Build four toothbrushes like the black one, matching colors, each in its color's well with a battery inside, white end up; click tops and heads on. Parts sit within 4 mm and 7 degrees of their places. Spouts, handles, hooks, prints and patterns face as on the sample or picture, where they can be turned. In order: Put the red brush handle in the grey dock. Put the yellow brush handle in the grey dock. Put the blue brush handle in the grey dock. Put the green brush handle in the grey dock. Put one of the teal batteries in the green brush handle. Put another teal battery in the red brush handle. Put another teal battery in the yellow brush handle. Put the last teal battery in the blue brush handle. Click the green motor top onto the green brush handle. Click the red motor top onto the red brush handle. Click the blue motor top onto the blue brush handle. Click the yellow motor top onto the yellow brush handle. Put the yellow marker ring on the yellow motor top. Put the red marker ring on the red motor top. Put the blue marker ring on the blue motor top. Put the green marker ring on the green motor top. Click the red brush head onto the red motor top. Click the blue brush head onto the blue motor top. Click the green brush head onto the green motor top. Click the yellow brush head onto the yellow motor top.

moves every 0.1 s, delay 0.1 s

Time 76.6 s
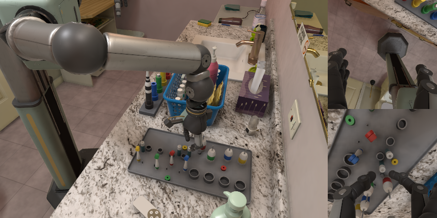C540 R525645382498600505464495593024t500478645i523602629m500520646r477602630e461547354 L451579527500600500506500400126t500576645i523426647m500426647r477426647e413509593

hold
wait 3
R498499501
hold
R499499501
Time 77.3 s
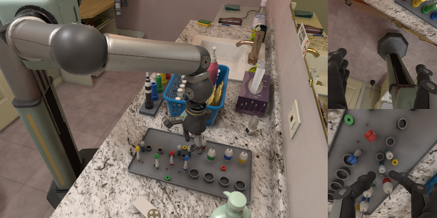C540 R525645383498600505464495593024t500478645i523602629m500520646r477602630e461547353 L451579527500600500506500400126t500576645i523426647m500426647r477426647e414509594

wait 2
R499504501
R499510501499500500500
R499512501
R499510501t500502500i500501500m500499501r500501499
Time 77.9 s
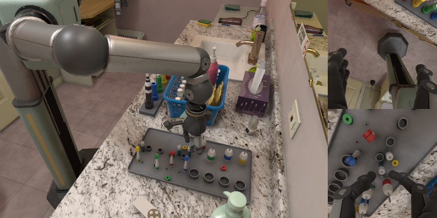C540 R525647383498600504464495593024t500478645i523602629m500520646r477602630e461548354 L451579527500600500506500400126t500576645i523426647m500426647r477426647e414509594

R499506500t500505500m500496501e502508500
R499502500t500505500
Rt500505500i500499501m500494500
Rt500505500m500494500
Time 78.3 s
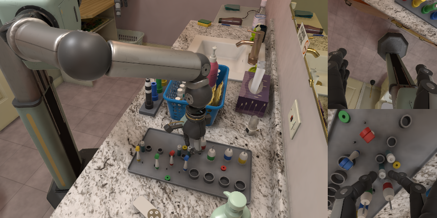C540 R525651383498600504464496593018t500482645i523603628m500517647r477601631e462551354 L451579527500600500506500400126t500576645i523426647m500426647r477426647e413509594

Rt500505500m500494500
Rt500501500m500498499
Rt500504498i500499501m500492496r500501499
R499498500t500508496i500496503m500486493r500498502
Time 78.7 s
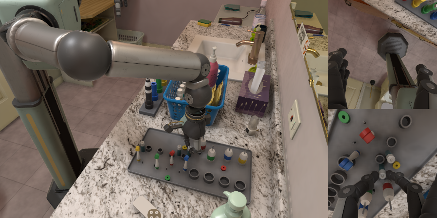C540 R525651383498600504464496593011t500485645i523603629m500514648r477601631e462551354 L451579527500600500506500400126t500576645i523426647m500426647r477426647e414509593

R499490500t500511495i500493506m500483492r500494505
R499479501i500494505m500484493r500492506
R499463501500499500500i500494505r500492506
R499449501500498500500i500494505r500494504
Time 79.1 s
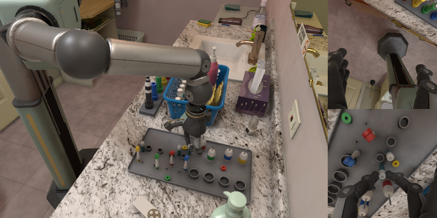C540 R525647383498600504464495593009t500486644i523597634m500512646r477596635e461549353 L451579527500600500506500400126t500576645i523426647m500426647r477426647e414509593

R499439501500498500500i500493505r500493504e494471505
R499435502500497500500e495463511
R499437507500497500500r500494504e495459516
R497444515500497501500i500497502r500493503e497460521
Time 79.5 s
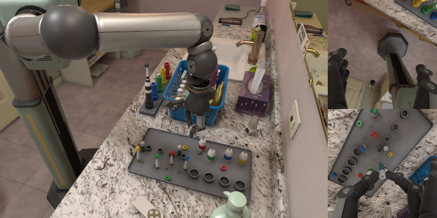C540 R525622383499600505461495592009t500486644i523590639m500512646r477587641e457537354 L451579527500600500506500400126t500576645i523426647m500426647r477426647e414509593

R495457527500497501500e499465523
R493470540499497500500e502474523
R490485553499496500500r500497501e508485522
R489494562500496500500e513492523
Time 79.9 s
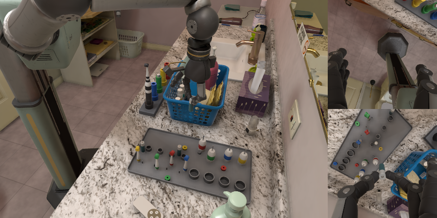C540 R523603394498600504457496590009t500486644i523587641m500512646r477580644e456522363 L451579527500600500506500400126t500576645i523426647m500426647r477426647e414509593

R489499565500496501500e516495526
R488500566501495500500e517495530
R488500567501495500500e514489535
R488499566501495500500e513488540
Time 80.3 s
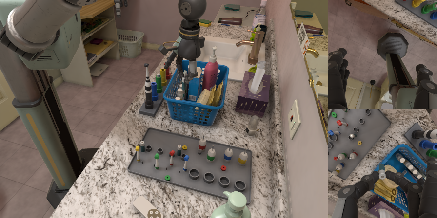C540 R519602422498600503451496587009t500486644i523587641m500512646r477578645e462519373 L451579527500600500506500400126t500576645i523426647m500426647r477426647e414509593

R488498566500495500500e514493542
R489499565500495500500e515498543
R489500566501496500500e514499546
R489500566501496500500
